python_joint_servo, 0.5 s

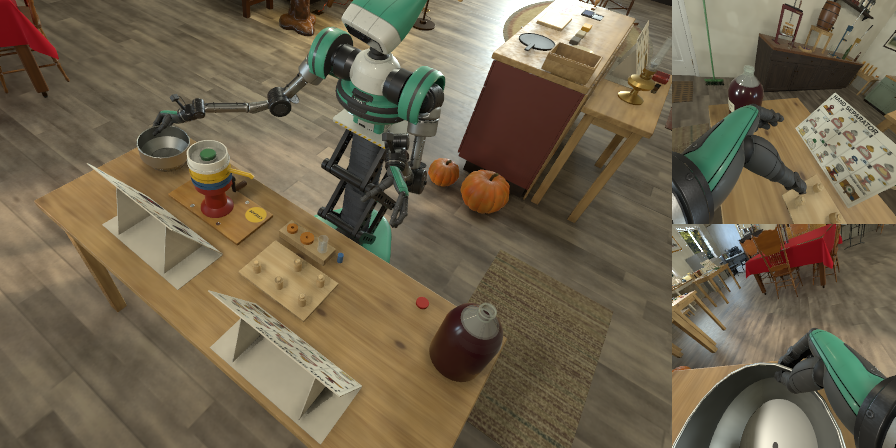R joints 25 27 32 60 -12 -35 93, 542 -708 91, 80 -13 -59, -19 -98 -4, 0, tips 15 39 124, 20 49 125, 4 50 125, -13 50 123, -27 49 110. L joints 19 13 8 135 -14 -95 85, 499 353 340, 79 -14 -59, -17 -99 0, 96, tips 15 12 123, 21 -106 124, 4 -106 125, -13 -107 122, -28 -104 102. Torso joints 300. Base. Camera 1267 697 1182, -57 -36 -74, -61 79 9
right.servo_j([0.440, 0.469, 0.550, 1.048, -0.206, -0.605, 1.631])
right.gripper.move(0.000)
right.move_thumb(0.015, 0.039, 0.124)
right.move_index(0.020, 0.049, 0.125)
right.move_middle(0.004, 0.050, 0.125)
right.move_ring(-0.013, 0.050, 0.123)
right.move_little(-0.027, 0.049, 0.110)
left.servo_j([0.324, 0.231, 0.143, 2.359, -0.238, -1.650, 1.489])
left.gripper.move(0.096)
left.move_thumb(0.015, 0.012, 0.123)
left.move_index(0.021, -0.106, 0.124)
left.move_middle(0.004, -0.106, 0.125)
left.move_ring(-0.013, -0.107, 0.122)
left.move_little(-0.028, -0.104, 0.102)
torso.move(0.300)
base.move(0.000, 0.000, 0.000)

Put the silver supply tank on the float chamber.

right.servo_j([0.442, 0.506, 0.518, 1.301, -0.038, -0.905, 1.555])
right.move_thumb(0.019, 0.072, 0.108)
right.move_index(0.019, 0.033, 0.118)
right.move_middle(0.005, 0.040, 0.120)
right.move_ring(-0.012, 0.043, 0.120)
left.servo_j([0.320, 0.230, 0.145, 2.359, -0.237, -1.646, 1.490])
